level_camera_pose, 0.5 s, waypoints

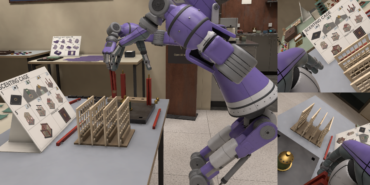R -155 246 1529, 0 100 0, -25 0 -97, 21, tips 15 28 124, 24 64 125, 7 63 126, -10 42 58. L -27 155 952, 0 100 0, 99 0 -17, 96, tips 15 12 123, 21 -106 124, 4 -106 125, -13 -107 122. Base. Camera 481, -1 25 97, 100 2 0
R461561632500600500475500403021t500500500i500500500m500500500r500500500 L493539488500600500599500483096t500500500i500500500m500500500r500500500 B500500500

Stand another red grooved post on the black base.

R461571632500600501475501403006t500506498i499497500m500496498
